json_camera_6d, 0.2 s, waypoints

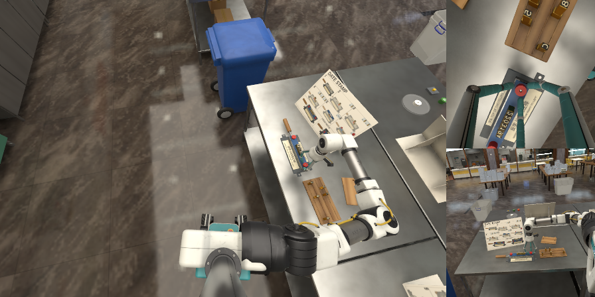R 489 95 1163, 0 42 91, -99 11 -5, 36, tips 0 -24 199, 21 12 199, -22 12 199. Base. Camera 1997, -1 -42 -91
{"arm": {"position": [0.489, 0.095, 1.163], "rotation": [0.116, 0.900, -0.421, -0.993, 0.107, -0.046], "gripper": 0.036, "thumb": [0.000, -0.024, 0.199], "index": [0.021, 0.012, 0.199], "middle": [-0.022, 0.012, 0.199]}, "base": [0.000, 0.000, 0.000]}

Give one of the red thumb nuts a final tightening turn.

{"arm": {"position": [0.488, 0.096, 1.163], "rotation": [0.304, 0.862, -0.405, -0.953, 0.276, -0.127], "gripper": 0.037, "thumb": [0.000, -0.025, 0.199], "index": [0.021, 0.013, 0.199], "middle": [-0.022, 0.012, 0.199]}, "base": [0.000, 0.000, 0.000]}
